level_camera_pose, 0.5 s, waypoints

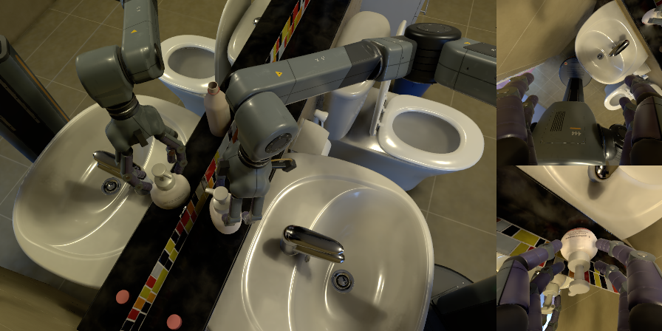R -63 732 316, -27 96 -6, 20 0 -98, 56, tips 22 -38 176, 22 38 176, -22 38 177, -22 -38 177. L 299 333 7, 0 100 0, -37 0 93, 151, tips 22 88 176, 22 -88 176, -22 -88 176, -22 88 176. Camera 856, -4 88 48, 100 4 0
R484683329473596494520500402056t500500500i500500500m500500500r500500500 L575583252500600500463500593151t500500500i500500500m500500500r500500500

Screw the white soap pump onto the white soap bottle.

R483683331476596486551500414055m500500499
